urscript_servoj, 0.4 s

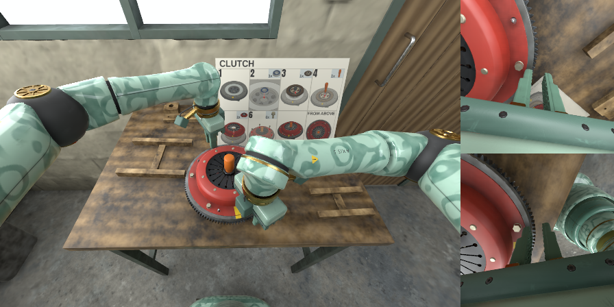R joints 80 24 -87 127 -147 118 120, 327 -56 81, -1 0 -100, -85 -52 1, 17. L joints 93 12 -95 67 117 -98 25, 572 61 80, 0 0 -100, 86 50 0, 17. Torso joints 303. Base. Head 0 50. Camera 157 0 514, 64 0 -77, 0 -100 0
servoj([1.3922, 0.4214, -1.5261, 2.2079, -2.5599, 2.0674, 2.0895]) # right
rq_move(215) # right
servoj([1.6270, 0.2115, -1.6666, 1.1648, 2.0503, -1.7078, 0.4367]) # left
rq_move(215) # left
set_torso([0.303])
set_base([0.000, 0.000, 0.0000])
set_head([-0.0007, 0.8732])

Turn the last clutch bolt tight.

servoj([1.3928, 0.4496, -1.5211, 2.1728, -2.5471, 2.0406, 2.0421]) # right
servoj([1.6273, 0.2641, -1.6752, 1.2679, 2.0379, -1.6962, 0.4843]) # left
set_base([0.000, 0.000, -0.0002])
